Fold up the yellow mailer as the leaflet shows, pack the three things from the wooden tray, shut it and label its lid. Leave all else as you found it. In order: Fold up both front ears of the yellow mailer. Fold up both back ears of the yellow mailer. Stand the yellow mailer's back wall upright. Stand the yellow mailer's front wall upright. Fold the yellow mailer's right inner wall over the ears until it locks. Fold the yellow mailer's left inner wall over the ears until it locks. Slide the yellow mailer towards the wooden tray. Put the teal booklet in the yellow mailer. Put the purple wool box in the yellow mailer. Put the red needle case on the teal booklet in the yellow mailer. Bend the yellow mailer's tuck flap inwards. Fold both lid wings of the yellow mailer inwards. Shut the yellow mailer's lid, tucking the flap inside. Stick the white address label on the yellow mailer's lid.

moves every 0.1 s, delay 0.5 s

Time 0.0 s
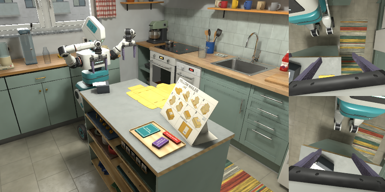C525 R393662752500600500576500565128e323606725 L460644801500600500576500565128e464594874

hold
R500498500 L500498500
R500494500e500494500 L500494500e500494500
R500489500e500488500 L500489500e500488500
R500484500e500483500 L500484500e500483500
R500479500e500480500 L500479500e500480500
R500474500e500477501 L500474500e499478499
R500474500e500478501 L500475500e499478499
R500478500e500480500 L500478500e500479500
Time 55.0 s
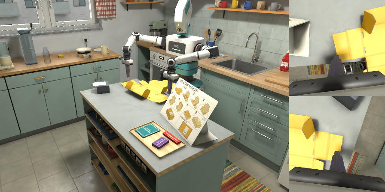C525 R463675747505600494437508577000e477592823 L551677659496600499443499582000e623588638

R527503455491500493500 L508504548499508503500
R523504452490500492500 L496508547499509504500
R520506451489500491500 L484511540499508504500
R519508451489500491500 L477512531500507504500
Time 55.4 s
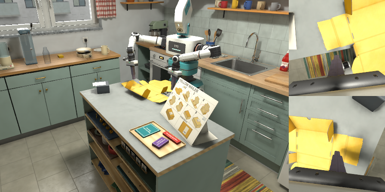C525 R478675730513598484438520576000e476593813 L560677680490599498453497588000e624587638

R520511453490500492500 L482509520500505503500e470504510
R521513455491500494500e504517473 L490505511
R520514459492500495500 L496501504500501501500
R517514465493500496500 L498500501
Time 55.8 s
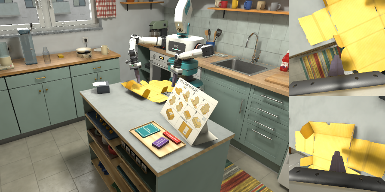C525 R489676709524593471442538572000e475598802 L559680700484599497464497593000e607587641

R511511477495500497500 L499500500
R505506489497500498500
R502502495
hold
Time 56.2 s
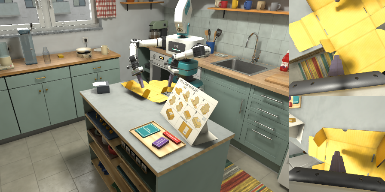C525 R498682690534585460446552566000e477606789 L554682706481598498468496595000e598588645

hold
hold
hold
hold
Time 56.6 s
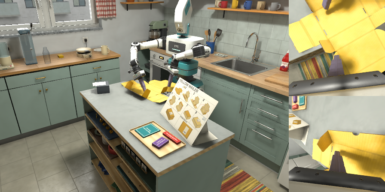C525 R501685683537582456448557563000e478611785 L554682706481598498469496595000e598588645

R503511496 L506498488501495497500
R506522493 L511495476502489494500
R507522493 L511494471502486493500
R504515495 L507494472502487492500
R501508499 L495496473502487493500
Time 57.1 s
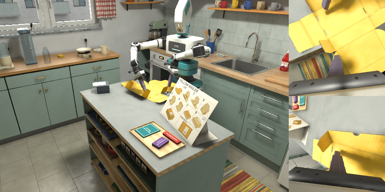C525 R501685683537582456448557563000e478611785 L554682706481598498469496595000e598588645

R501507500 L483498475501487494500e497497501
L474499481501488494500e485497504
L470498490501491496500e478499507
L475497503
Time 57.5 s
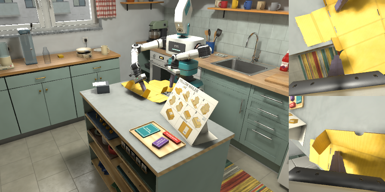C525 R503692680537582456448557563000e480615782 L558680695491600499452497588000e609587641

L481497513500499500500
L483501519
L482506521
L483511520
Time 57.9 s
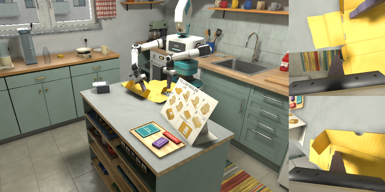C525 R503692680537582455448558563000e480615782 L548679687500600500437500578000e604587643

L484514517
L486516515
L489517513
L492518509
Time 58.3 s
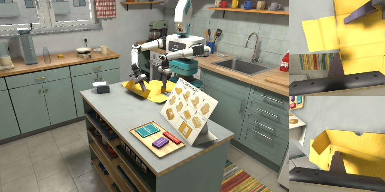C525 R503692680537582456448558563000e480615782 L540679694500600500437500577000e593587647

R500504502 L494517506
R495488510501500501500 L497512503
R490472522503500502500 L498507501
R488470535505500504500
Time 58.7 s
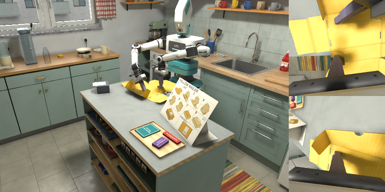C525 R503692680537582456448558563000e480615782 L534686701500600500437500577000e584592652

R489482547508500506500 L500501500
R490490552510500507500
R490491554510500508500
R490492554510500508500
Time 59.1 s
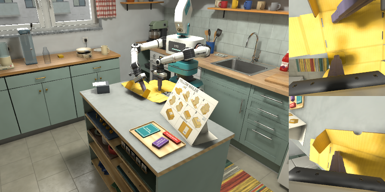C525 R501686684535583457447556564000e478610786 L533691703500600500436500577000e581595653

R490492554511499508500e501477528
R490493554511499508500 Le498498502
R489494555511500508500
R489498555511500507500
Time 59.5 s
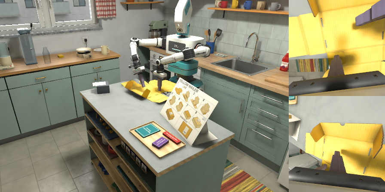C525 R497680706526591467442542570000e475599800 L533691703500600500437500577000e581595653

R488503555510500507500
R488507554510500507500
R489510552510500507500
R492520541508500506500
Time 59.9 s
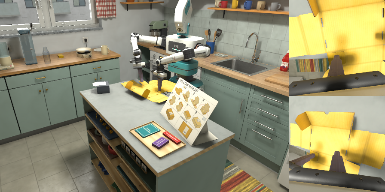C525 R492677729514597481438523575000e476591814 L533691703500600500437500577000e581594653

R496529526506500504500
R502524509
R505511497
R505502494
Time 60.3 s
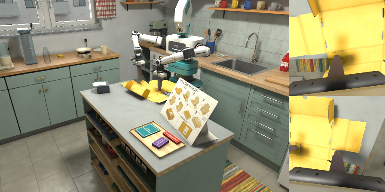C525 R487679752504600495437506577000e479591828 L533691703500600500437500577000e581594653

R504497494
R506491493
R508484490e500489492
R510481488
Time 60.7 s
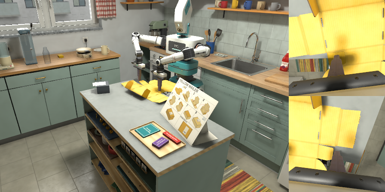C525 R488688758500600500437500577000e478594828 L533691703500600500437500577000e581594653

R511483486
R514487483
R517492480
R520501476
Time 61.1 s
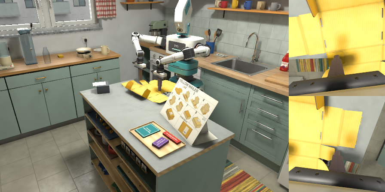C525 R490684755500600500437500577000e478591825 L533691703500600500437500577000e581594653

R519507476
R517510479
R515514482
R513516484
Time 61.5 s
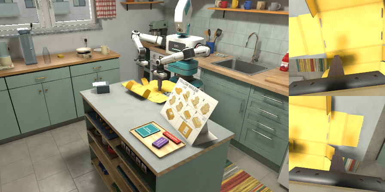C525 R495678749500600500437500577000e477588818 L533691703500600500436500577000e581594653

R511517486e501505477
R509519490
R506519494
R502513497
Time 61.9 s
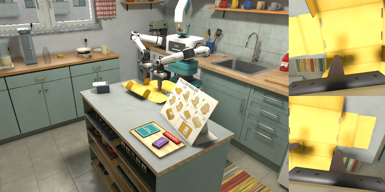C525 R503682740500600500437500577000e476589805 L533691703500600500437500577000e581594653

R500506499
R500502500
R500501500
hold
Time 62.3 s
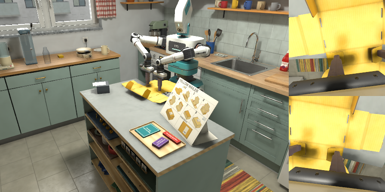C525 R507690735500600500437500578000e476592796 L533691703500600500437500577000e581594653

hold
R488501508500498500500 L490502510500498500500
R476502516500496500500 L480503520500496500500
R471502520500496500500 L476503525500496499500
R473498519500496500500 L477499523500496500500
